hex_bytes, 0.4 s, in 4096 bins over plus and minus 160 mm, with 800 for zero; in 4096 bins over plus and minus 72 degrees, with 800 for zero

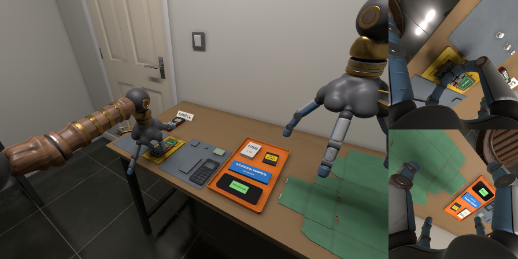R 334 313 397, 0 100 0, -78 0 63, 195, tips 0 -110 179, 109 0 179, 0 109 179, -109 0 179. L -204 530 692, 0 96 28, -83 -15 54, 7, tips 0 13 163, 144 0 160, 0 -13 163, -142 0 161. Base. Camera 1358, -3 53 85, 100 5 0

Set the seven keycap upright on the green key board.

8008008008008008000008008008008008008008008008008008008007FC805806800800800EEB8008368078008008008007C380B800800800800800800
